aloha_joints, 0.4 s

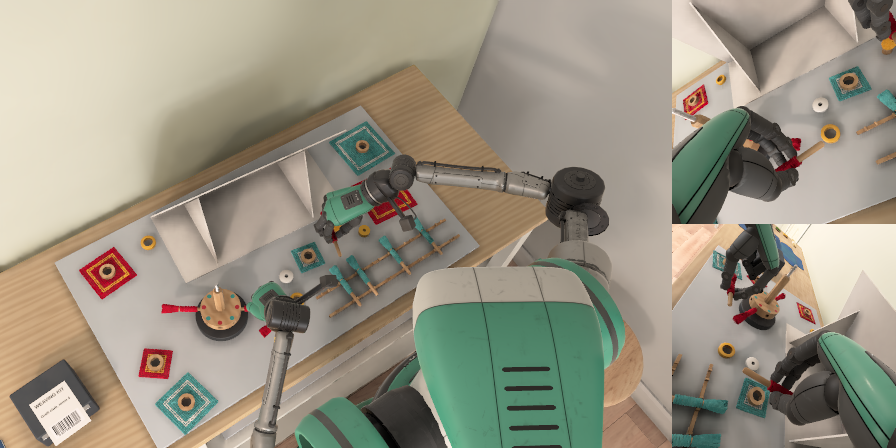R joints 62 55 -77 102 100 -42 -42, 460 -100 946, 6 15 -99, 29 94 16, 7, tips 15 35 124, 24 57 126, 6 58 125, -10 42 56, -22 42 51. L joints 9 25 -32 126 12 -91 47, 378 82 914, -15 -15 -98, -99 -4 16, 8, tips 15 -34 125, 24 -57 125, 6 -57 126, -10 -43 56, -22 -42 51. Torso joints 346. Base. Camera -45 374 2261, 35 -33 -88, -57 -82 8
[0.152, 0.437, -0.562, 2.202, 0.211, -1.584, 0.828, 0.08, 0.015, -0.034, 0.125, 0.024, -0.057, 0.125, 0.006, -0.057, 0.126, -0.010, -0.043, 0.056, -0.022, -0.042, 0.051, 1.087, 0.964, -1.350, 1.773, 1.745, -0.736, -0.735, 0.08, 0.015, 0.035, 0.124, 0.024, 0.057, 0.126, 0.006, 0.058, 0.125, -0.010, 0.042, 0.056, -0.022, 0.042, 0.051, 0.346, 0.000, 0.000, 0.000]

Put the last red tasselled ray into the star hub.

[0.071, 0.427, -0.387, 2.192, 0.111, -1.778, 1.093, 0.00, 0.015, -0.052, 0.119, 0.022, -0.050, 0.122, 0.006, -0.047, 0.122, -0.010, -0.043, 0.056, -0.022, -0.042, 0.051, 1.139, 0.619, -1.415, 1.557, 1.445, -0.633, -0.355, 0.00, 0.017, 0.052, 0.118, 0.022, 0.047, 0.122, 0.005, 0.050, 0.122, -0.010, 0.043, 0.056, -0.021, 0.042, 0.051, 0.346, 0.000, 0.000, 0.000]
